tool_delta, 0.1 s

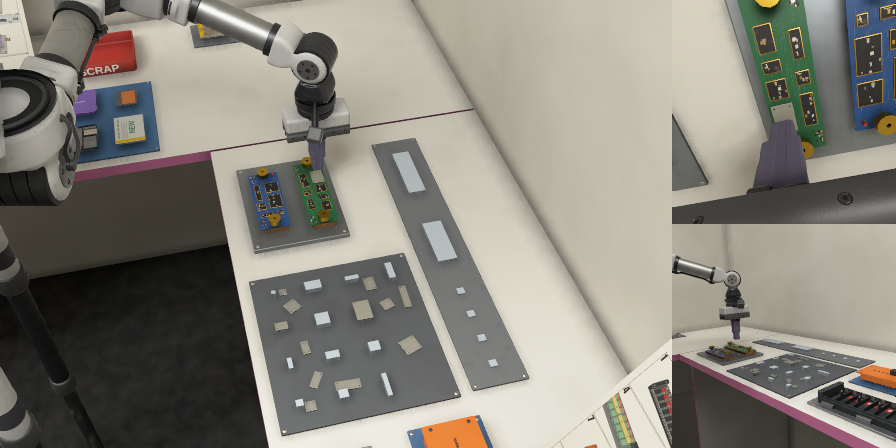R -39 962 1065, 0 100 0, -97 0 -24, 0. Base. Camera 1018, 0 73 69, 100 0 0

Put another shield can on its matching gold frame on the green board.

R507503500500500500501
